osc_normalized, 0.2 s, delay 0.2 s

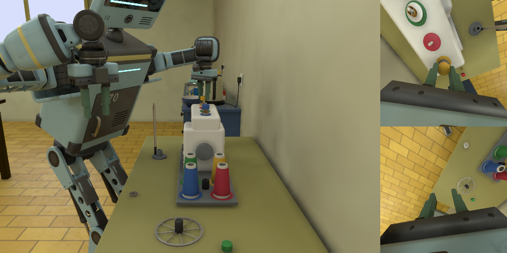R 398 -404 344, 0 0 -100, 33 95 0, 38. L 386 242 283, 0 0 -100, -98 20 0, 26. Base. Camera 968 -958 517, -46 85 -27, 88 48 0

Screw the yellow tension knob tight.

[0.000, 0.000, 0.000, 0.000, 0.000, 0.000, 0.30, 0.002, -0.001, 0.000, 0.001, 0.000, -0.651, 1.00, 0.000, 0.000, 0.000]
